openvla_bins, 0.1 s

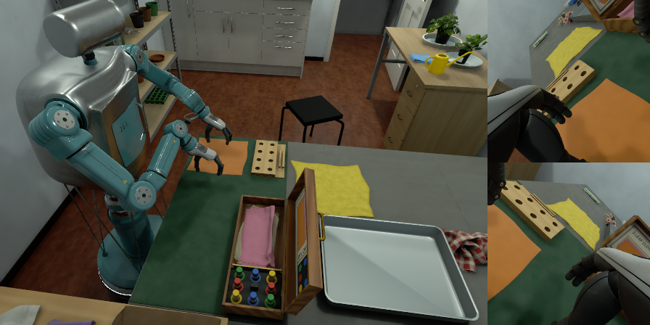R -144 30 1238, 0 75 66, 99 8 -9, 72, tips 15 3 125, 21 90 126, 4 90 125. L -118 -98 1387, 0 75 66, -99 -8 10, 72, tips 15 -3 124, 21 -90 126, 4 -90 126. Base. Camera 927, 0 -75 -66

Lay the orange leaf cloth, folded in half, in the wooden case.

128 128 128 128 128 128 190 128 128 128 128 128 128 128 128 128 128 128 128 128 128 128 192 128 128 128 128 128 128 128 128 128 128 146 128
